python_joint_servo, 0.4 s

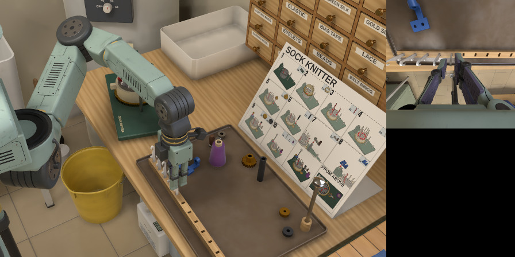R joints -56 107 77 134 69 87 -81, 547 -80 89, 0 0 -100, 3 -100 0, 17. Torso joints 608. Base. Camera 195 -811 1016, 35 64 -68, 88 -47 2
arm.servo_j([-0.985, 1.865, 1.345, 2.332, 1.204, 1.527, -1.406])
arm.gripper.move(0.017)
torso.move(0.608)
base.move(0.000, 0.000, 0.000)

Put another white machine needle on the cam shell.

arm.servo_j([-0.985, 1.865, 1.345, 2.332, 1.205, 1.526, -1.406])
arm.gripper.move(0.000)
